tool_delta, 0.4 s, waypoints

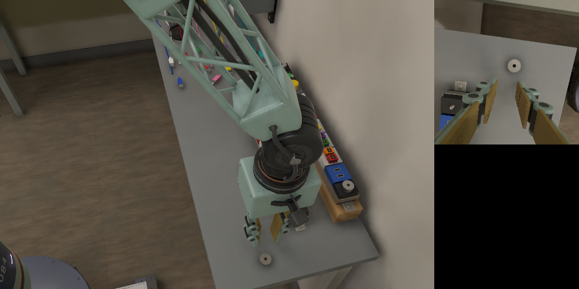R 111 767 368, 1 100 1, -97 1 -25, 35. Base. Camera 817, 1 78 62, 100 -1 0

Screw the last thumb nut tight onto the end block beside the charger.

R541507504499501470500 B500500500
